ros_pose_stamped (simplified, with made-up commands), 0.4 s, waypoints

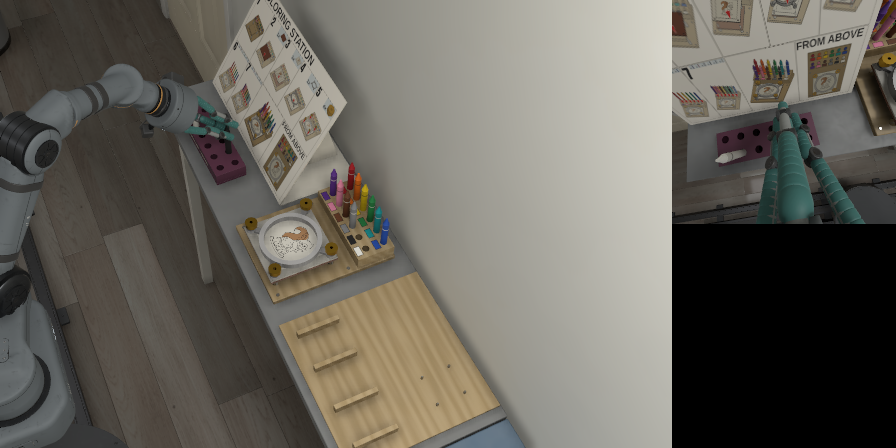R 632 389 955, 69 4 -72, 41 -84 35, 17. Base. Camera 296 -811 2295, 27 53 -81, 91 -41 4
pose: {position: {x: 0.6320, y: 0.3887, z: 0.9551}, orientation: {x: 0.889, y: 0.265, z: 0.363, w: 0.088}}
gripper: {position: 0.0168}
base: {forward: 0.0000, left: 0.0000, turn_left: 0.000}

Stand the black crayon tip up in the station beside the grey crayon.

pose: {position: {x: 0.6364, y: 0.3817, z: 0.9962}, orientation: {x: 0.889, y: 0.265, z: 0.363, w: 0.088}}
gripper: {position: 0.0108}
